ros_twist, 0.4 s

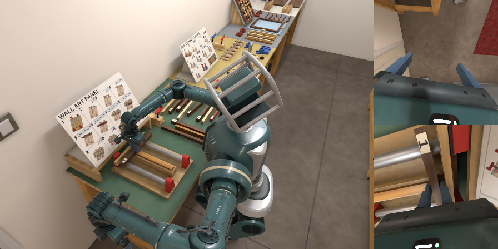R 524 -46 82, 0 0 -100, 97 -25 0, 22. L 370 448 229, 0 -1 -100, -90 43 0, 110. Base. Camera 69 730 1059, 17 -71 -68, -97 -23 1

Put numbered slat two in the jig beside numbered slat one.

right_twist: {linear: {x: 0.000, y: 0.000, z: 0.036}, angular: {x: 0.00, y: 0.00, z: 0.00}}
right_gripper: {position: 0.022}
left_twist: {linear: {x: 0.000, y: 0.000, z: 0.000}, angular: {x: 0.00, y: 0.00, z: 0.00}}
left_gripper: {position: 0.110}
cmd_vel: {linear: {x: 0.000, y: 0.000}, angular: {z: 0.000}}
